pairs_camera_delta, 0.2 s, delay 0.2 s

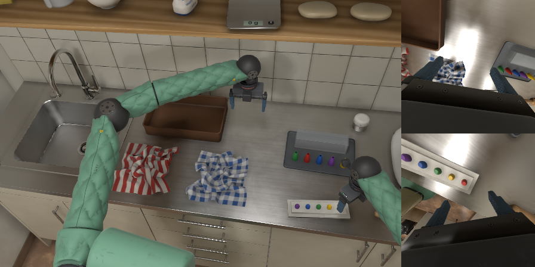R 529 240 1337, 9 61 79, 84 -47 27, 90. L 187 -105 1498, 9 61 79, 98 10 -19, 110. Base. Camera 1351, -10 -61 -79

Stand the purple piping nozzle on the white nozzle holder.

R: position x=-4 y=-63 z=+44 rotation rx=-1.2 ry=-9.2 rz=-12.2 grip=-16 | L: position x=-1 y=+0 z=+0 rotation rx=+0.0 ry=+0.1 rz=-0.1 | base forward=+0 left=+0 turn_left=+0.0
